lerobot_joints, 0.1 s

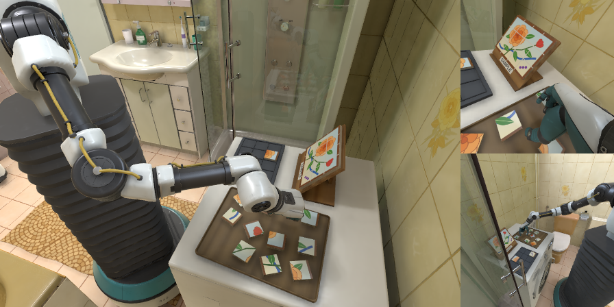R joints 1 53 76 68 -44 5, 439 -557 58, 9 28 -96, 95 -30 0, 38, tips 15 11 124, 15 83 126, 6 44 74, -10 40 66, -21 39 60. Torso joints 445. Base. Camera 108 -892 674, 34 67 -66, 88 -48 -4
{"j1.pos": 1.2, "j2.pos": 53.4, "j3.pos": 75.8, "j4.pos": 67.7, "j5.pos": -44.3, "j6.pos": 5.0, "grip.pos": 39, "thumb_x.pos": 14.8, "thumb_y.pos": 10.7, "thumb_z.pos": 124.5, "index_x.pos": 15.2, "index_y.pos": 82.7, "index_z.pos": 125.7, "middle_x.pos": 6.3, "middle_y.pos": 43.7, "middle_z.pos": 74.2, "ring_x.pos": -9.8, "ring_y.pos": 40.2, "ring_z.pos": 65.8, "little_x.pos": -20.9, "little_y.pos": 38.7, "little_z.pos": 59.8, "t1.pos": 445.4, "forward.pos": 0.0, "left.pos": 0.0, "turn_left.pos": 0.0}

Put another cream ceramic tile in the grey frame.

{"j1.pos": 6.7, "j2.pos": 51.1, "j3.pos": 65.9, "j4.pos": 55.9, "j5.pos": -42.1, "j6.pos": 16.9, "grip.pos": 39, "thumb_x.pos": 14.8, "thumb_y.pos": 10.8, "thumb_z.pos": 124.5, "index_x.pos": 15.3, "index_y.pos": 83.0, "index_z.pos": 125.8, "middle_x.pos": 6.3, "middle_y.pos": 43.7, "middle_z.pos": 74.3, "ring_x.pos": -9.8, "ring_y.pos": 40.3, "ring_z.pos": 65.9, "little_x.pos": -20.6, "little_y.pos": 38.6, "little_z.pos": 59.7, "t1.pos": 445.4, "forward.pos": 0.0, "left.pos": 0.2, "turn_left.pos": 0.0}
